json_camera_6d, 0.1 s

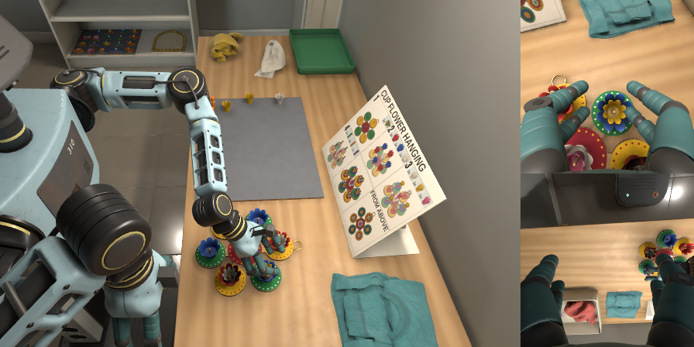R -157 196 509, -3 64 76, -2 -76 64, 112, tips 19 -66 131, 19 66 131, -19 66 131, -19 -66 131. L 29 216 870, 60 63 50, -25 74 -63, 44, tips 19 31 131, 19 -30 131, -19 -31 131, -19 31 131. Base. Camera 881, 3 -65 -76
{"right": {"position": [-0.157, 0.196, 0.509], "rotation": [-0.999, -0.002, -0.038, -0.023, -0.764, 0.645], "gripper": 0.112, "thumb": [0.019, -0.066, 0.131], "index": [0.019, 0.066, 0.131], "middle": [-0.019, 0.066, 0.131], "ring": [-0.019, -0.066, 0.131]}, "left": {"position": [0.029, 0.216, 0.870], "rotation": [0.761, -0.258, -0.596, -0.245, 0.735, -0.632], "gripper": 0.044, "thumb": [0.019, 0.031, 0.131], "index": [0.019, -0.030, 0.131], "middle": [-0.019, -0.031, 0.131], "ring": [-0.019, 0.031, 0.131]}, "base": [0.000, 0.000, 0.000]}

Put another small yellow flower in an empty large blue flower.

{"right": {"position": [-0.157, 0.195, 0.509], "rotation": [-0.999, -0.002, -0.038, -0.023, -0.763, 0.646], "gripper": 0.112, "thumb": [0.019, -0.066, 0.131], "index": [0.019, 0.066, 0.131], "middle": [-0.019, 0.066, 0.131], "ring": [-0.019, -0.066, 0.131]}, "left": {"position": [0.040, 0.159, 0.892], "rotation": [0.772, -0.291, -0.565, -0.186, 0.747, -0.638], "gripper": 0.045, "thumb": [0.019, 0.031, 0.131], "index": [0.019, -0.031, 0.131], "middle": [-0.019, -0.031, 0.131], "ring": [-0.019, 0.031, 0.131]}, "base": [0.000, 0.000, 0.000]}
